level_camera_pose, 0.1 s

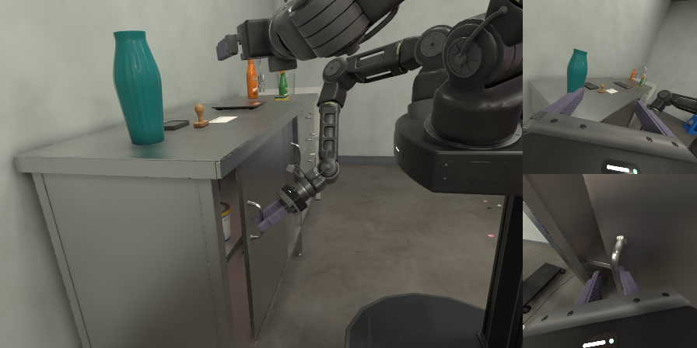R -34 460 923, -83 50 -24, -28 0 96, 39. L -10 -24 631, -32 7 94, 94 -4 33, 110. Camera 1092, -2 31 95, 100 7 0
R491615481417550476472500596039 L498494408468507594594496533110

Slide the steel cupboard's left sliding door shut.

R488615466421550465459500591038
